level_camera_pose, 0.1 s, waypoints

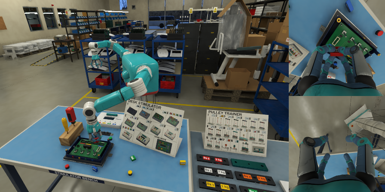R -515 477 1652, 1 100 0, 43 0 -90, 61, tips 0 -37 123, 37 0 123, 0 37 123, -37 0 123. L -312 670 747, 0 100 1, -36 1 -93, 13, tips 0 12 121, 14 0 122, 0 -14 122, -14 0 122. Base. Camera 800, -1 45 89, 100 2 0
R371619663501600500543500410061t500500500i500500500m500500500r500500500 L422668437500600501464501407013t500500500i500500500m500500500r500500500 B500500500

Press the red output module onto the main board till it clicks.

R371619663501600500542500409061i501500500r499500500 L403672450500600501427500431000t500474479i461500462m500539463r539500463
